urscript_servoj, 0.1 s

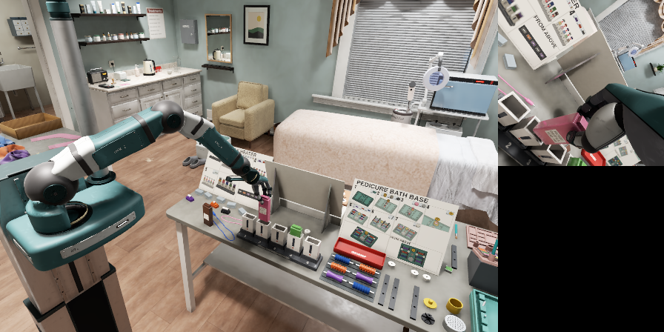R joints -74 64 75 1 -26, 259 679 240, 29 3 -96, -8 100 1, 19, tips 16 30 124, 22 64 125, 4 64 125. Torso joints 904. Base. Camera 836 -213 958, -53 71 -46, 80 60 1
servoj([-1.2871, 1.1127, 1.3063, 0.0142, -0.4591])
rq_move(205)
set_thumb([0.016, 0.030, 0.124])
set_index([0.022, 0.064, 0.125])
set_middle([0.004, 0.064, 0.125])
set_torso([0.904])
set_base([0.000, 0.000, 0.0000])

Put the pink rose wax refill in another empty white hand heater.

servoj([-1.2965, 1.1451, 1.2890, -0.0134, -0.4591])
rq_move(245)
set_thumb([0.017, 0.046, 0.119])
set_index([0.021, 0.053, 0.122])
set_middle([0.004, 0.057, 0.123])
set_base([0.000, 0.000, 0.0006])
